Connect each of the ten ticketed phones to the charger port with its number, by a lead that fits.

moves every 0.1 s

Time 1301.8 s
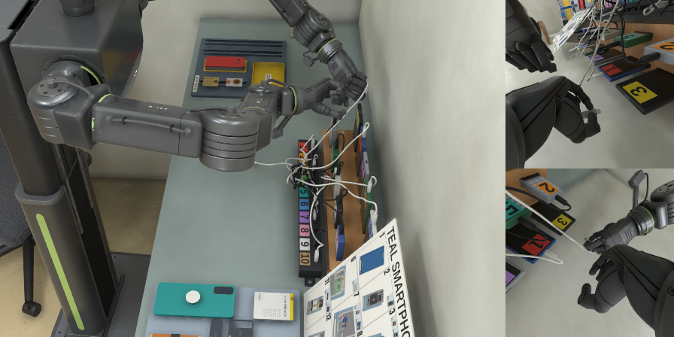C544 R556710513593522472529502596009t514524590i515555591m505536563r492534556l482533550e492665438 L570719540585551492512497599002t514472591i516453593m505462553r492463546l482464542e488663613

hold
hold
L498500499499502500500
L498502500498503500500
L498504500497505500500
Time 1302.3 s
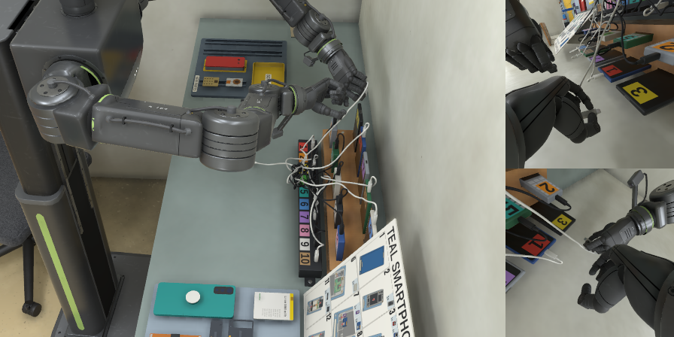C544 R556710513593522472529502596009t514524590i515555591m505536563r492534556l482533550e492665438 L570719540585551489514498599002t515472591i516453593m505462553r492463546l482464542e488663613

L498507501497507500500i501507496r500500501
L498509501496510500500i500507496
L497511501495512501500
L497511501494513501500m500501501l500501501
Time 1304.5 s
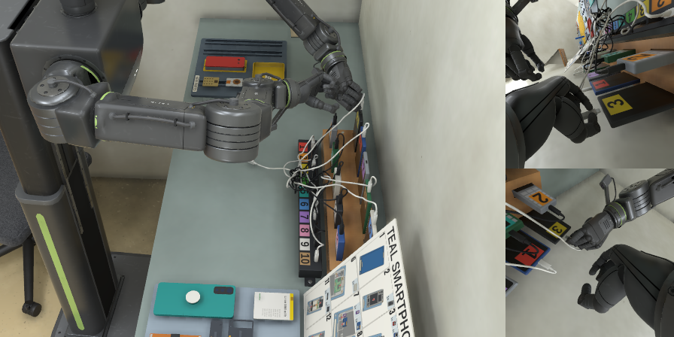C544 R553710519593522472529502596009t514524590i515555591m505536563r492534556l482533550e493664443 L569730540579550464537509592001t515472591i515453593m505463553r492463548l481465543e490670610

hold
hold
L499500500
L499501500501501499500
hold
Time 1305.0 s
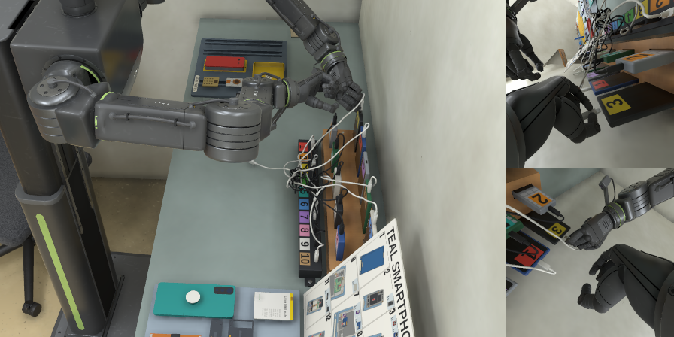C544 R552710519593523472529502596009t514524590i515555591m505536563r492534556l482533550e493664443 L569731540579549463537509592001t515472591i515453593m505463553r492463548l481465543e490670610

L498502499
L498502499500500499500
hold
L499501499500502500500
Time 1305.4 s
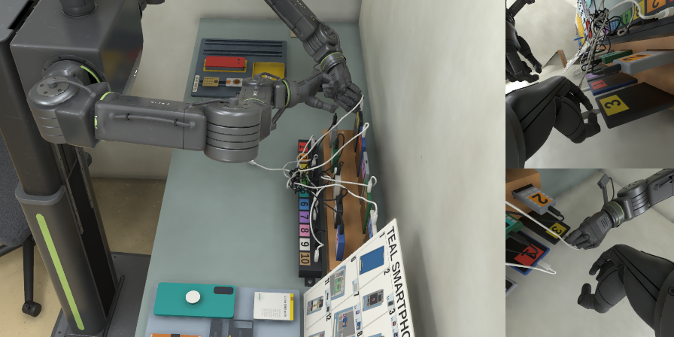C544 R552710519593522472529502596009t514524590i515555591m505536563r492534556l482533550e493664443 L569731540579549463538508592001t514472591i515453593m505463553r492463548l481465543e490671610

L499501500500504500500
L499501499500500500500
L499501499500496500500
Lr500501500
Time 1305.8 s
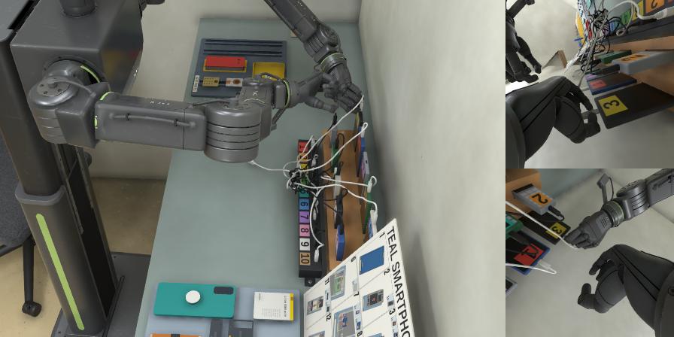C544 R552710519593523472529502596009t514524590i515555591m505536563r492534556l482533550e493664443 L569732540579549464537508592001t514472591i515453593m505463553r492463548l481465543e490671609

L498500499500499500500
hold
hold
L499499499
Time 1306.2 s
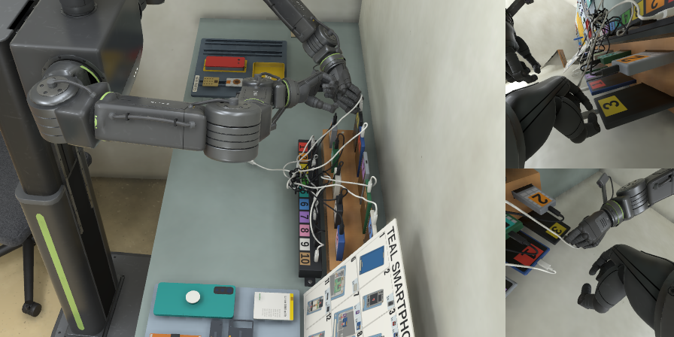C544 R552710519593522472529502596009t514524590i515555591m505536563r492534556l482533550e493664443 L569732540579549463537508592001t514472591i515453593m505463553r492464548l481465543e490671610

hold
hold
hold
L499498499
L500498498
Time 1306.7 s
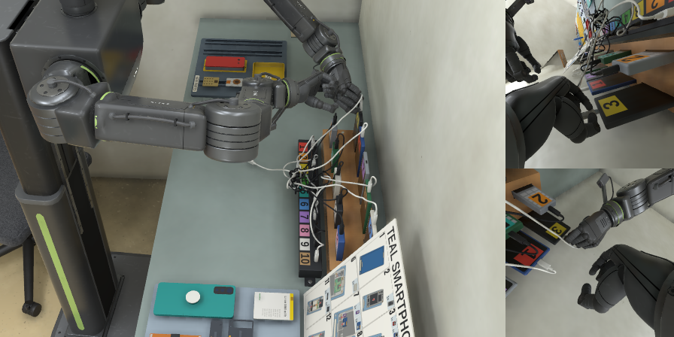C544 R552710519593522472529502596009t514524590i515555591m505536563r492534556l482533550e493664443 L569732540579549463537508592001t514472591i515453593m505463553r492464548l481465543e490671610

hold
hold
hold
hold
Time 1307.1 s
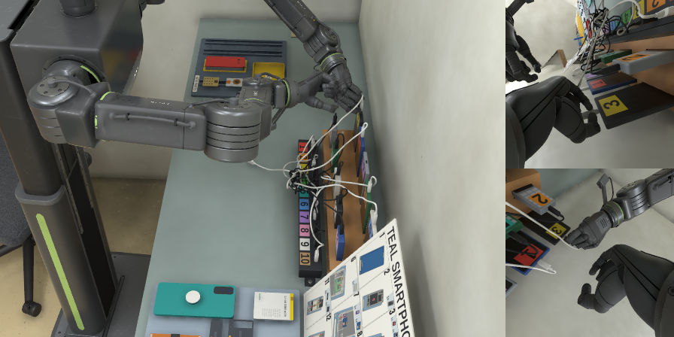C544 R552710519593522472529502596009t514524590i515555591m505536563r492534556l482533550e493664443 L569732540579549463537508592001t514472591i515453593m505463553r492464548l481465543e490671609

hold
L499500498
hold
hold
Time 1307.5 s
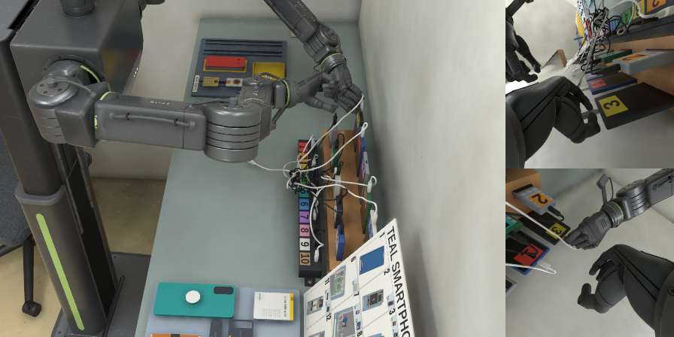C544 R552710519593522472529502596009t514524590i515555591m505536563r492534556l482533550e493664443 L569732540579549463538508592001t514472591i515453593m505463553r492464548l481465543e490671609

hold
hold
L498501499
hold
Lt501492496i502508495
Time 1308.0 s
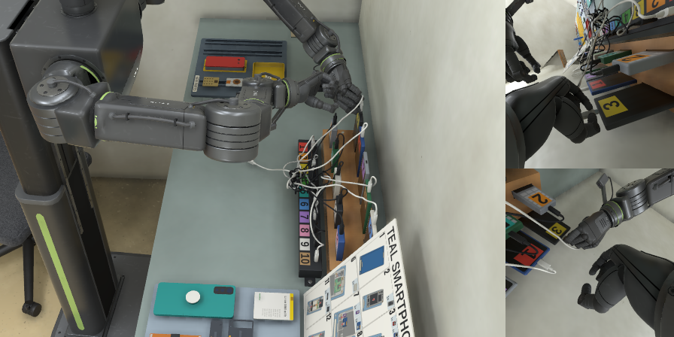C544 R552710519593522472529502596009t514524590i515555591m505536563r492534556l482533550e493664443 L569732540579549463538508592001t514472591i515453593m505463553r492464548l481465543e490672609

Lt501491495i502509494m500499499
Lt501490495i502510494r500499499
Lt502489494i502511493l500499499
Lt502492496i502508495
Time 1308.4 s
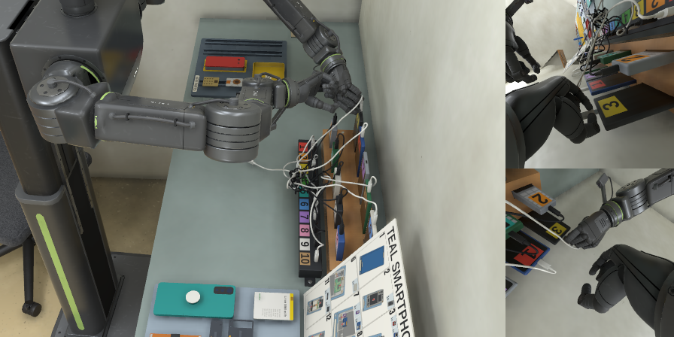C544 R552710519593522472529502596009t514524590i515555591m505536563r492534556l482533550e493664443 L569732540579549463538508592002t514472591i515453593m505462553r492464547l481465543e490672609

Lt501493497i501507496
Lt501492496i501508495
Lt501491496i501509495
Lt501493497i501507496
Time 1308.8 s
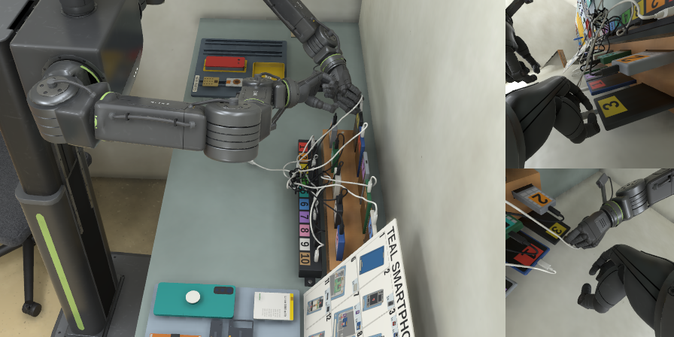C544 R552710519593522472529502596009t514524590i515555591m505536563r492534556l482533550e493664443 L569732540579549463538508592002t514472591i515453593m505462553r492463547l481465542e490672609

Ll501500501
Li502508496
Li501507496
L500500499m500501501
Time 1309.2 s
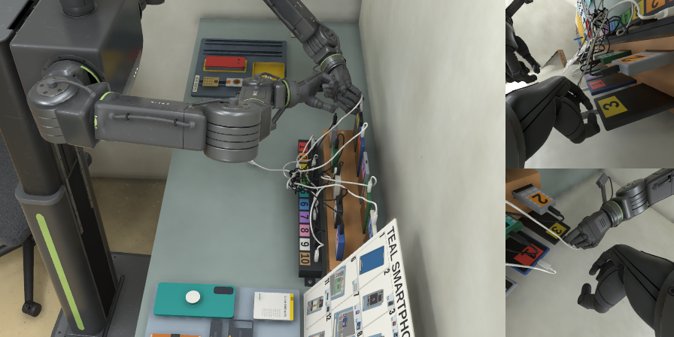C544 R552710519593522472529502596009t514524590i515555591m505536563r492534556l482533550e493664443 L569732540579549463537508592002t514472591i515453593m505462553r492463547l482465543e490672609

Li501507496
hold
hold
Lt502492496i502508495
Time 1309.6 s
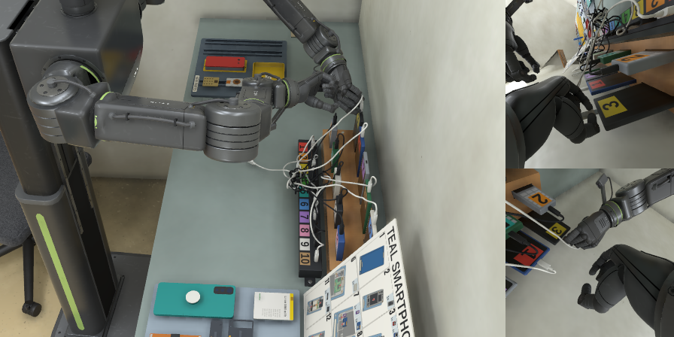C544 R552710519593522472529502596009t514524590i515555591m505536563r492534556l482533550e493664443 L569732540579549463538508592001t514472591i515453593m505463553r492463547l482465543e490672609

Lt502491496i502509495m500499499
Lt502490495i502510494
Lt502489495i501511493
Lt502488494i501512492
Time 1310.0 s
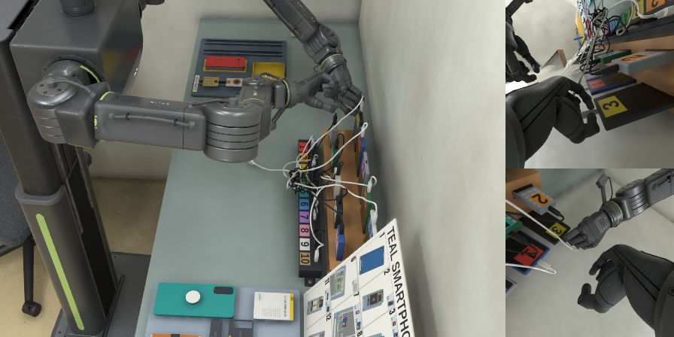C544 R552710519593522472529502596009t514524590i515555591m505536563r492534556l482533550e493664443 L569732540579549463538508592001t513471591i519453593m505462552r492463547l482465543e490672609

Li500512492
hold
Lt503490495i499511493
Lt503493497i500508495l500500499
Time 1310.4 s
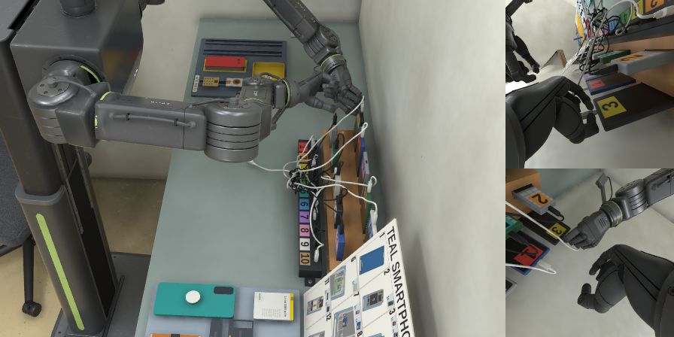C544 R552710519593523472529502596009t514524590i515555591m505536563r492534556l482533550e493664443 L570733540579549463538508592001t512471591i517453593m505462552r492463547l482465543e490672609

Lt503494497i500507496
hold
Lm500501501l500501501
Lr500501501
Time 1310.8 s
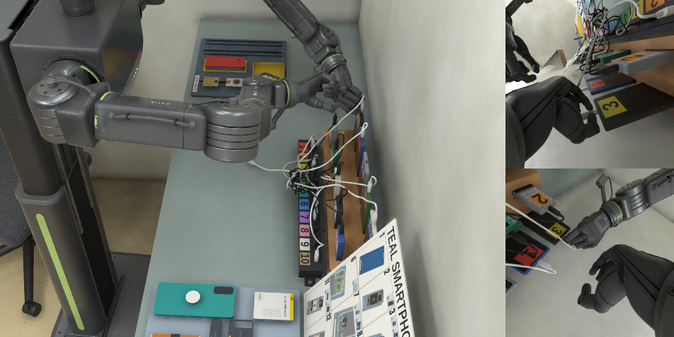C544 R552710519593522472529502596009t514524590i515555591m505536563r492534556l482533550e493664443 L569733540579549463538508592002t513472591i515453593m505462553r492463547l482465543e490672609

hold
hold
hold
hold
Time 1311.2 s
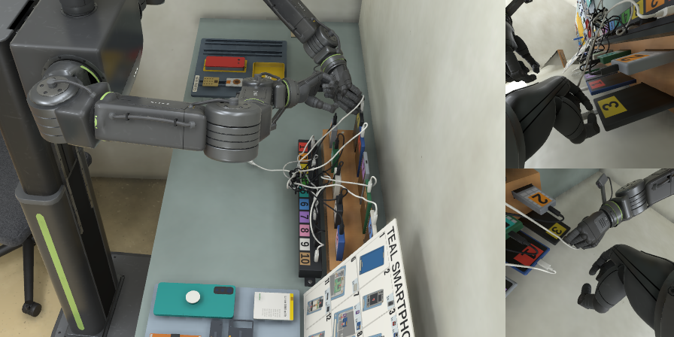C544 R552710519593522472529502596009t514524590i515555591m505536563r492534556l482533550e493664443 L569732540579549463538508592002t513472591i515453593m505463553r492464548l481465543e490672609

hold
hold
hold
hold
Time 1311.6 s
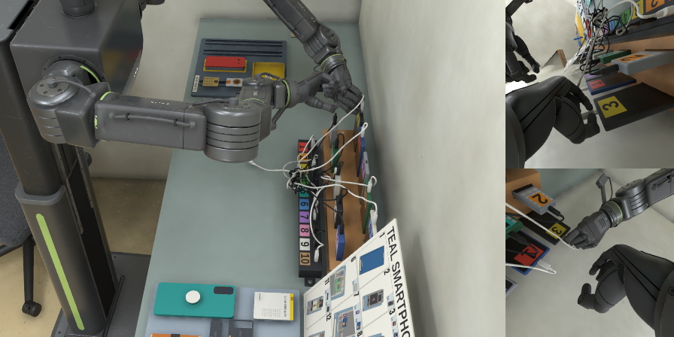C544 R552710519593522472529502596009t514524590i515555591m505536563r492534556l482533550e493664443 L569733540579549463538508592002t513472591i515453593m505463553r492464548l481465543e490672609

hold
hold
hold
hold
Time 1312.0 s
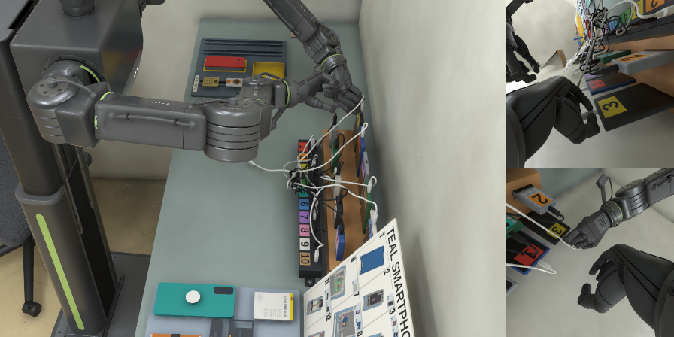C544 R552710519593522472529502596009t514524590i515555591m505536563r492534556l482533550e493664443 L569733540579549463538508592002t513472591i515453593m505463553r492464548l481465543e490672609

hold
hold
hold
hold
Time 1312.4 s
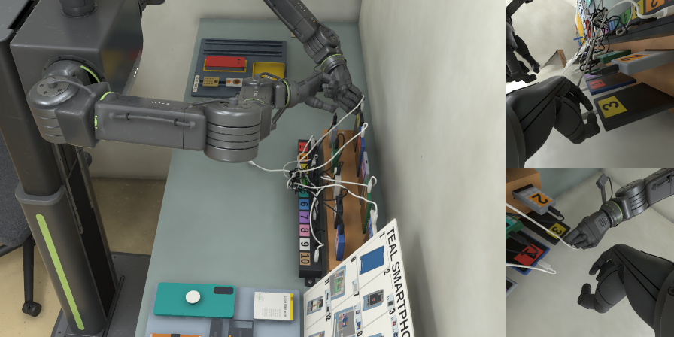C544 R552710519593522472529502596009t514524590i515555591m505536563r492534556l482533550e493664443 L569733540579549463538508592002t513472591i515453593m505463553r492464548l481465543e490672609

hold
hold
hold
hold
